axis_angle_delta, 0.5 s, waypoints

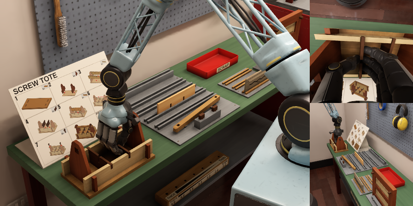R 690 -39 55, 1 5 -100, 24 97 5, 1, tips 0 -13 175, 30 12 178, 0 10 178, -30 11 178. Camera -74 1000 1043, 43 -73 -54, -86 -50 0

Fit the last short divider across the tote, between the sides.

position: 0.0 0.0 -0.7; gripper: 0.3; thumb: 0.0 -0.1 0.0; index: 0.0 0.1 0.0; middle: 0.0 0.1 0.0; ring: 0.0 0.1 0.0
